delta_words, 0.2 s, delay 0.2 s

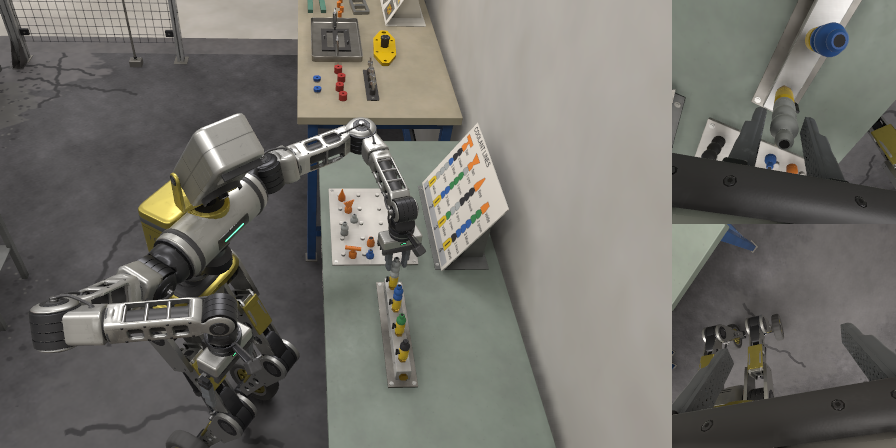R -177 1099 677, 0 100 0, -50 0 -86, 110. L 213 1283 1164, 0 100 0, -96 0 -29, 36. Base. Camera 2193, 2 70 72, 100 -3 0

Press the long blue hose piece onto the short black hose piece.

R right 0 L right 5 up 48 away 20 tipaway 0 B500500500
